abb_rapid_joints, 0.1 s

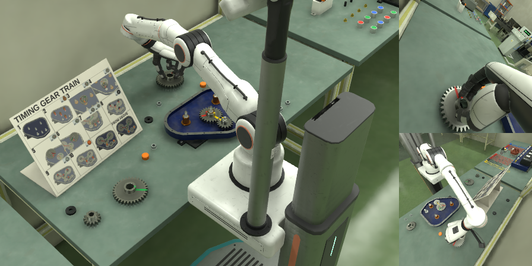R joints 12 69 43 -66 99 87, 737 -286 41, 0 0 -100, -51 -86 0, 29, tips 21 41 176, 34 90 178, 8 92 178, -14 58 83, -30 58 75. Torso joints 540. Base. Camera -569 937 1322, 51 -54 -67, -73 -68 0
MoveAbsJ [12.4,69.0,42.7,-65.8,99.5,86.7], vmax, fine, tool0;
g_MoveTo 28.7;
Set_thumb [21.3,41.1,176.2];
Set_index [33.8,90.0,178.3];
Set_middle [8.5,92.1,177.8];
Set_ring [-14.2,58.0,83.0];
Set_little [-30.5,58.2,74.9];
Set_torso [539.7];
Set_base [0.0,0.0,0.0];

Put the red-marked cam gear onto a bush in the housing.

MoveAbsJ [12.4,67.3,42.0,-67.1,104.5,85.4], vmax, fine, tool0;
g_MoveTo 13.9;
Set_thumb [24.3,76.0,163.2];
Set_index [30.6,70.4,171.8];
Set_middle [8.0,75.2,170.8];
Set_ring [-14.7,58.8,80.8];
Set_little [-30.5,59.2,71.9];
Set_base [-0.1,-0.1,0.0];
